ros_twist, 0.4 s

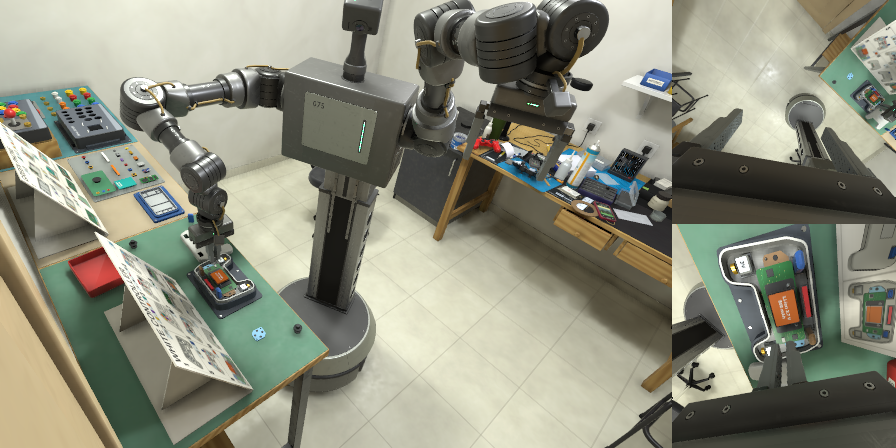R 463 -208 84, 0 0 -100, 89 -45 0, 8. L 481 412 617, 0 0 -100, 0 -100 0, 110. Camera 1126 328 914, -74 -21 -63, -37 92 12

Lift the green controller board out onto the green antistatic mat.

right_twist: {linear: {x: -0.001, y: -0.001, z: -0.045}, angular: {x: 0.00, y: 0.00, z: 0.02}}
right_gripper: {position: 0.009}
left_twist: {linear: {x: 0.000, y: 0.000, z: 0.000}, angular: {x: 0.00, y: 0.00, z: 0.00}}
left_gripper: {position: 0.110}
